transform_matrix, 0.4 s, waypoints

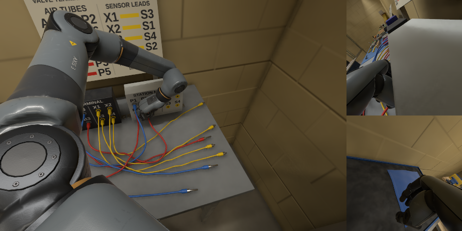R 347 -453 276, -1 1 -100, 3 -100 -1, 23, tips 17 27 123, 25 66 124, 6 66 125, -13 40 67. L 458 424 54, 2 12 -99, 80 -60 -6, 7, tips 16 -36 124, 25 -60 125, 6 -58 124, -13 -42 57. Base. Head 35 48. Camera 113 44 610, 55 38 -74, 57 -82 0
right matrix: 1.000 0.026 -0.007 0.347 0.026 -1.000 0.008 -0.453 -0.006 -0.008 -1.000 0.276; gripper: 0.023; thumb: 0.017 0.027 0.123; index: 0.025 0.066 0.124; middle: 0.006 0.066 0.125; ring: -0.013 0.040 0.067
left matrix: 0.605 0.796 0.017 0.458 0.789 -0.602 0.124 0.424 0.109 -0.062 -0.992 0.054; gripper: 0.007; thumb: 0.016 -0.036 0.124; index: 0.025 -0.060 0.125; middle: 0.006 -0.058 0.124; ring: -0.013 -0.042 0.057
base: 0.000 0.000 0.000
head: 0.612 0.839

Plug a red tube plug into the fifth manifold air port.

right matrix: 1.000 0.026 -0.008 0.348 0.026 -1.000 0.007 -0.452 -0.007 -0.007 -1.000 0.276; gripper: 0.022; thumb: 0.016 0.027 0.124; middle: 0.006 0.067 0.124
left matrix: 0.605 0.796 0.019 0.472 0.788 -0.603 0.125 0.439 0.111 -0.061 -0.992 0.053; gripper: 0.000; thumb: 0.020 -0.060 0.114; index: 0.024 -0.046 0.120; middle: 0.006 -0.047 0.120; ring: -0.013 -0.042 0.056
head: 0.610 0.839
